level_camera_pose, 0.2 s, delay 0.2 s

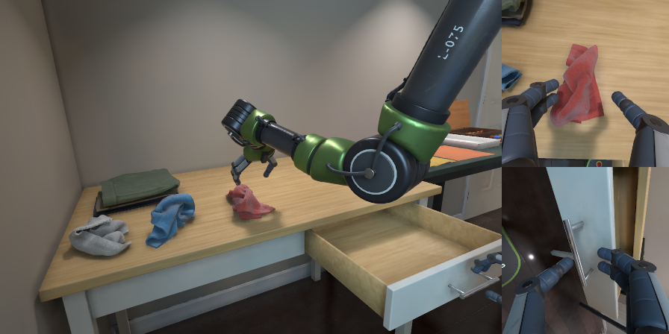R 493 420 519, -27 55 79, -12 -83 54, 36, tips 0 -27 146, 12 26 147, -12 26 147. L -8 249 819, -22 82 53, 93 0 38, 78, tips 0 49 146, 12 -46 147, -12 -48 147. Base. Camera 1184, -1 26 97, 100 5 0
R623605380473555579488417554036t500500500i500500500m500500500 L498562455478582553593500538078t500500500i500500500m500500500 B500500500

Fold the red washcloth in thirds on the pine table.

R620592381489563577513424564036i500499500 L498563457479584550593502535044t500482500i500519500m500518500
